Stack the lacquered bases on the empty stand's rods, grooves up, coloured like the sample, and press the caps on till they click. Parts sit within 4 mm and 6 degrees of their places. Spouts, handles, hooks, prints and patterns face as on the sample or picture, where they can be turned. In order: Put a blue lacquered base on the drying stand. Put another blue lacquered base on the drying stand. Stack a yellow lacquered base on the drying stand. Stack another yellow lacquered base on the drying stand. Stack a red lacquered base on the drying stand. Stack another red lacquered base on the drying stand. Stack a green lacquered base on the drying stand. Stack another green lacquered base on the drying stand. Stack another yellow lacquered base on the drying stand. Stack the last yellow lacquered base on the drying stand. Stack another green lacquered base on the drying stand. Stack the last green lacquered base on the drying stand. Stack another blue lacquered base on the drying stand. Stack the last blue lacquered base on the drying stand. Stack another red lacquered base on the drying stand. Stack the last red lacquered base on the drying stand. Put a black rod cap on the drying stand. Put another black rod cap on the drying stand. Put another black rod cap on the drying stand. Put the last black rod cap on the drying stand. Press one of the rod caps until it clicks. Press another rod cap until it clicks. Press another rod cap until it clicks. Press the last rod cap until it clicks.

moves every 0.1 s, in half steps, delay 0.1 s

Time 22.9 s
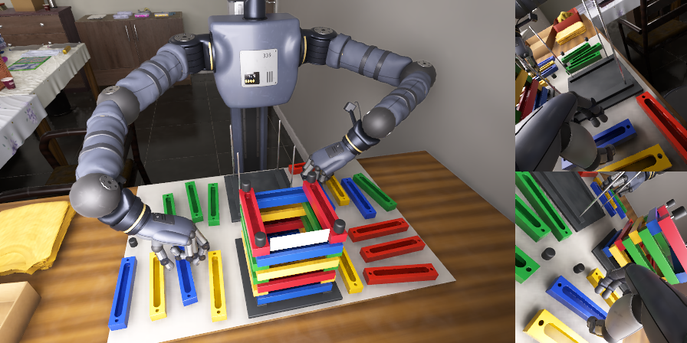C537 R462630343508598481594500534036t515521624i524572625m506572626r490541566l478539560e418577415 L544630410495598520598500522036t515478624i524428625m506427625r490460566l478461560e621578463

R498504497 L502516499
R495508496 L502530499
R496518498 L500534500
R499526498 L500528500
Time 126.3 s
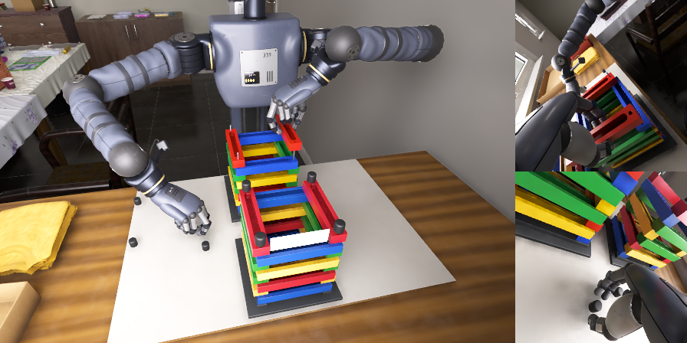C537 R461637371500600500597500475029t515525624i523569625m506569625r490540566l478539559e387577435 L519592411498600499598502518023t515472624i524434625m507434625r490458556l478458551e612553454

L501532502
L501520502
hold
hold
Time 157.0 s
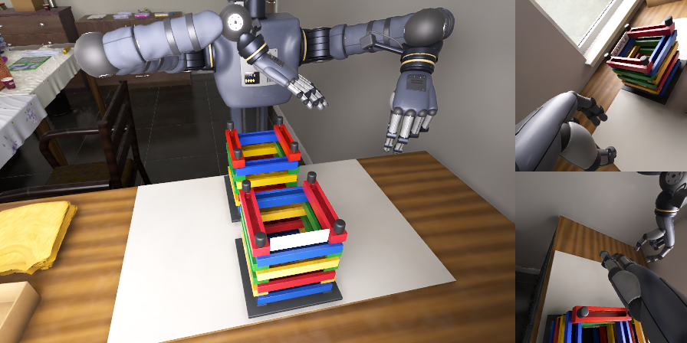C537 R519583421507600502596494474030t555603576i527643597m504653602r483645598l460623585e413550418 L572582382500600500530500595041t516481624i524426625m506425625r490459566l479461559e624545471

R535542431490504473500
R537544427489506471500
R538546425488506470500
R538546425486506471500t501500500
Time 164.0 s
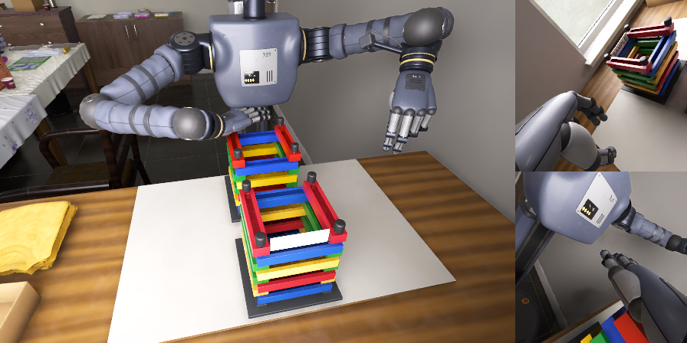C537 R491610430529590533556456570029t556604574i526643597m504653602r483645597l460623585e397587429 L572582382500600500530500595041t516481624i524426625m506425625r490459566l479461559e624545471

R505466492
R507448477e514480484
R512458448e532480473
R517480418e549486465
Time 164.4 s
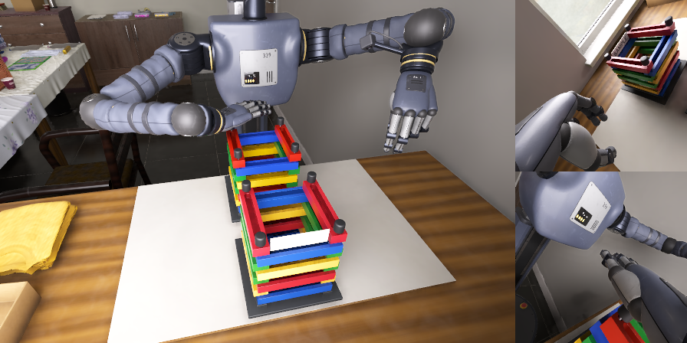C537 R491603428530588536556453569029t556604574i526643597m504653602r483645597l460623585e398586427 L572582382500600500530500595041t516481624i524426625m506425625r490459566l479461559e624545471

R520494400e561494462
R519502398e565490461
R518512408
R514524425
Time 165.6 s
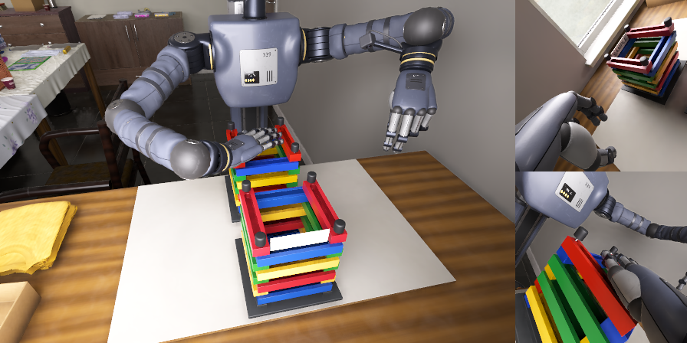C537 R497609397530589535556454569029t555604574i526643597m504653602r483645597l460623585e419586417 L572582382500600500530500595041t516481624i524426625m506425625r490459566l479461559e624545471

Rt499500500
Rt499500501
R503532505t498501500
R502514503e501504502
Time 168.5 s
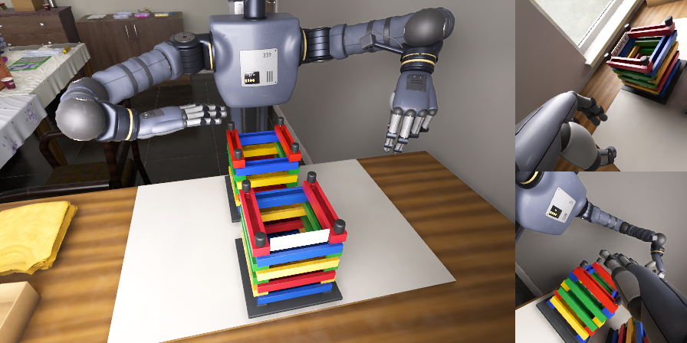C537 R463589391539588526573453549030t556603574i526643597m504653602r483645597l460623585e393577430 L572582382500600500530500595041t516481624i524426625m506425625r490459566l479461559e624545471

hold
Rt501500500
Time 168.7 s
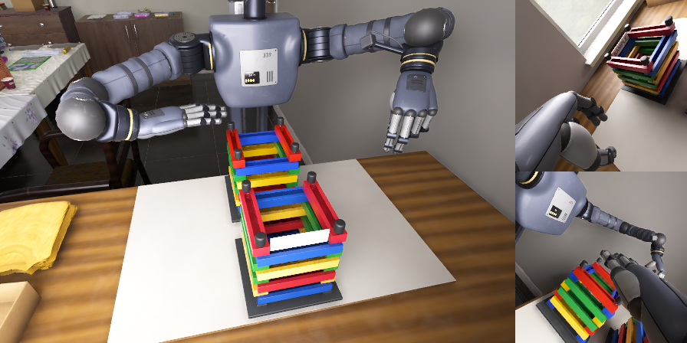C537 R463589391539588526573453549029t555604574i526643597m504653602r483645597l460623585e393577430 L572582382500600500530500595041t516481624i524426625m506425625r490459566l479461559e624545471

hold
Rt501500500
Rt499500500
Rt500499500
Rt500499500
Rt500500501
Rt500501500
hold
hold
Rt501499500
Rt501499500
Rt499500500
Rt499500500
done
